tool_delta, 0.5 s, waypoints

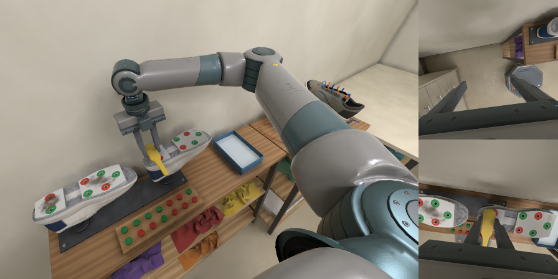R -195 464 430, 0 100 0, 82 0 58, 34. L -649 361 -65, 0 100 0, 83 0 55, 128. Base. Head -33 44. Camera 655, 0 69 72, 100 0 0

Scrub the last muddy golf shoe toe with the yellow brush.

R504515503500500501466 L500501499500500500500 B500500500 E502500
